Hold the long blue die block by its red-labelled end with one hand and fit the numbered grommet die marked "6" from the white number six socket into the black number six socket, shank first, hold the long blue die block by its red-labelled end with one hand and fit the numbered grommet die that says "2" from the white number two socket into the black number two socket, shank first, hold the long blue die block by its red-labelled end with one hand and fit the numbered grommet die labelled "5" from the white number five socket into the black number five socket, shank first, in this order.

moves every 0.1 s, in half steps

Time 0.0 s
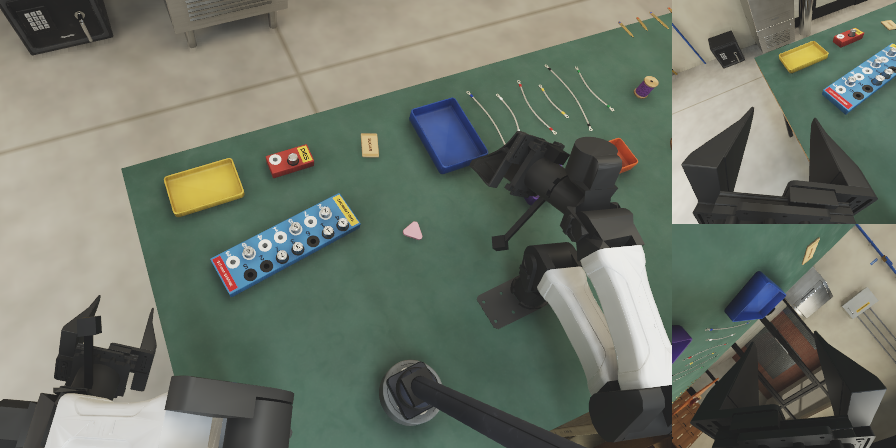C564 R578683371458541581415452480075 L432684303500551586592533480075

hold
R496498501499500498500 L505498503501506504500
R490492503499500496500 L511498507504516511500
R478484503498494492500 L518496511506526519500
R463474503498488488500 L523496514508536525500
R447468504499480484500 L526496517509542529500
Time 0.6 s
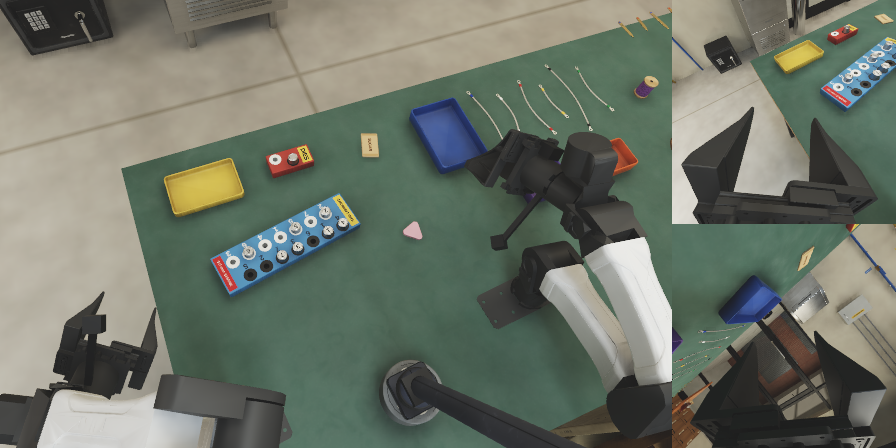C564 R576682371456542579414454477075 L434684304505550586588538473075

R499502498500500500500 L499500498499498498500
L494500494
R496506495498496501500
hold
hold
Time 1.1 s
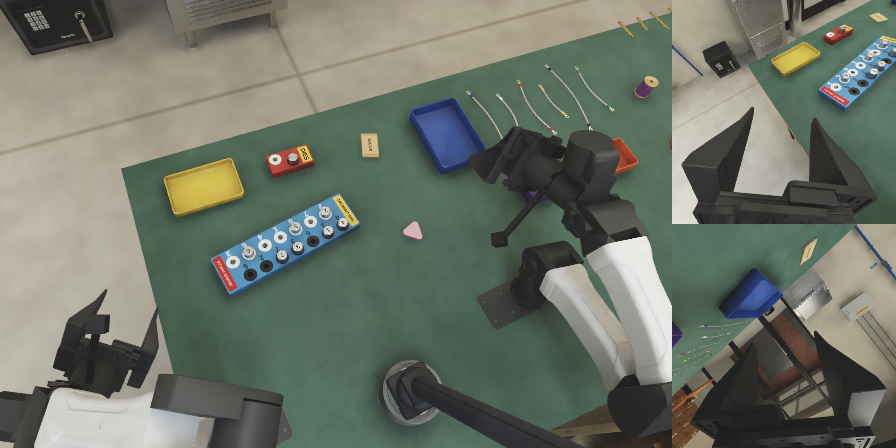C564 R576681371457542580414454478075 L434684304505550586588538472075

R481500491496484501500 L503502503502506506500
R465494488492474502500 L510502505504516513500
R450486487489464504500 L516502510505528522500
R438478484487456504500 L519498515507538529500
R432476484486452502500 L524498517508544533500
